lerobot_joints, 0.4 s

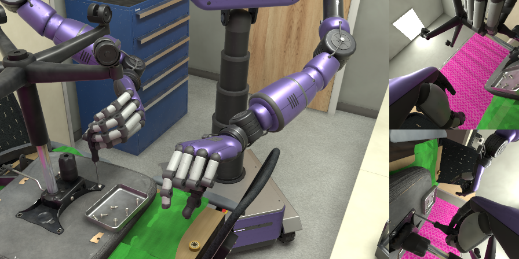R joints 5 82 -60 137 -48 -82 38, 534 -655 916, 53 -82 -22, 85 53 5, 26, tips 26 55 218, 37 107 219, 7 108 219, -21 102 213, -48 106 191. L joints 59 -15 -92 49 119 19 -69, 811 -475 846, 55 -51 -66, -27 64 -72, 45, tips 27 -33 218, 27 -132 220, 11 -76 130, -17 -70 116, -37 -68 104. Torso joints 507. Camera 1647 -705 1605, -81 26 -52, 29 96 2
{"right_j1.pos": 4.7, "right_j2.pos": 82.0, "right_j3.pos": -59.9, "right_j4.pos": 136.6, "right_j5.pos": -48.1, "right_j6.pos": -82.2, "right_j7.pos": 37.7, "right_grip.pos": 15, "right_thumb_x.pos": 26.4, "right_thumb_y.pos": 55.2, "right_thumb_z.pos": 217.8, "right_index_x.pos": 36.6, "right_index_y.pos": 106.6, "right_index_z.pos": 219.3, "right_middle_x.pos": 6.7, "right_middle_y.pos": 107.8, "right_middle_z.pos": 218.9, "right_ring_x.pos": -21.4, "right_ring_y.pos": 102.2, "right_ring_z.pos": 212.8, "right_little_x.pos": -47.8, "right_little_y.pos": 105.6, "right_little_z.pos": 191.4, "left_j1.pos": 58.9, "left_j2.pos": -15.2, "left_j3.pos": -92.4, "left_j4.pos": 48.8, "left_j5.pos": 119.4, "left_j6.pos": 18.9, "left_j7.pos": -68.5, "left_grip.pos": 27, "left_thumb_x.pos": 26.6, "left_thumb_y.pos": -32.8, "left_thumb_z.pos": 217.9, "left_index_x.pos": 26.6, "left_index_y.pos": -131.6, "left_index_z.pos": 219.7, "left_middle_x.pos": 10.6, "left_middle_y.pos": -75.9, "left_middle_z.pos": 129.7, "left_ring_x.pos": -17.4, "left_ring_y.pos": -70.5, "left_ring_z.pos": 115.7, "left_little_x.pos": -37.0, "left_little_y.pos": -67.8, "left_little_z.pos": 104.3, "t1.pos": 506.9}

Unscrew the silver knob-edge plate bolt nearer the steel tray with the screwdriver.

{"right_j1.pos": 9.8, "right_j2.pos": 66.3, "right_j3.pos": -55.3, "right_j4.pos": 134.2, "right_j5.pos": -40.6, "right_j6.pos": -99.4, "right_j7.pos": 23.6, "right_grip.pos": 6, "right_thumb_x.pos": 29.1, "right_thumb_y.pos": 83.1, "right_thumb_z.pos": 209.0, "right_index_x.pos": 35.5, "right_index_y.pos": 87.7, "right_index_z.pos": 212.6, "right_middle_x.pos": 7.6, "right_middle_y.pos": 98.9, "right_middle_z.pos": 215.4, "right_ring_x.pos": -21.4, "right_ring_y.pos": 102.3, "right_ring_z.pos": 212.8, "right_little_x.pos": -47.7, "right_little_y.pos": 105.6, "right_little_z.pos": 191.4, "left_j1.pos": 58.9, "left_j2.pos": -15.3, "left_j3.pos": -92.3, "left_j4.pos": 48.8, "left_j5.pos": 119.2, "left_j6.pos": 18.9, "left_j7.pos": -68.4, "left_grip.pos": 27, "left_thumb_x.pos": 26.6, "left_thumb_y.pos": -32.7, "left_thumb_z.pos": 217.8, "left_index_x.pos": 26.5, "left_index_y.pos": -131.1, "left_index_z.pos": 219.6, "left_middle_x.pos": 10.6, "left_middle_y.pos": -75.9, "left_middle_z.pos": 129.3, "left_ring_x.pos": -17.6, "left_ring_y.pos": -71.2, "left_ring_z.pos": 115.3, "left_little_x.pos": -36.7, "left_little_y.pos": -68.3, "left_little_z.pos": 103.9, "t1.pos": 507.0}
